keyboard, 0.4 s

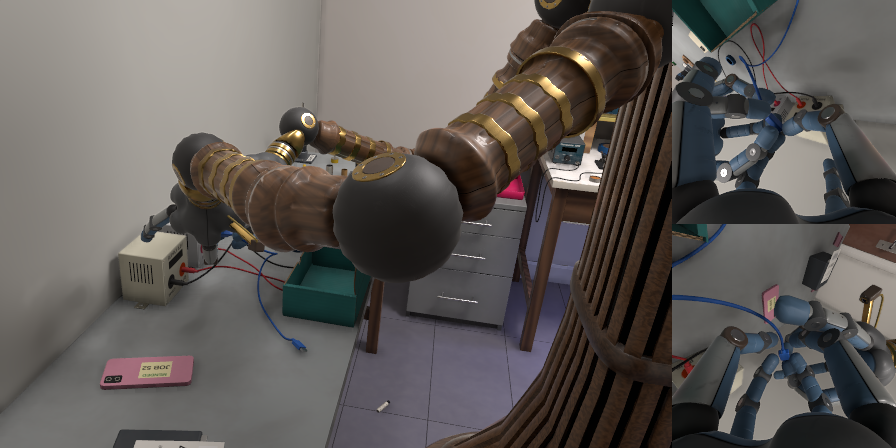R -169 479 990, -39 52 -76, -52 -81 -28, 29, tips 0 -25 179, 24 0 179, 2 23 178, -24 0 178. L -202 482 983, -10 73 68, 11 68 -72, 1, tips 0 10 163, 116 0 177, 0 -11 162, -116 0 177. Base. Camera 1465, 2 42 91, 100 -5 0

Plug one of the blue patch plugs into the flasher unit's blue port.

R> d1 f2 k3 l1 z4 index 1 0 0 middle -1 1 0 L> x1
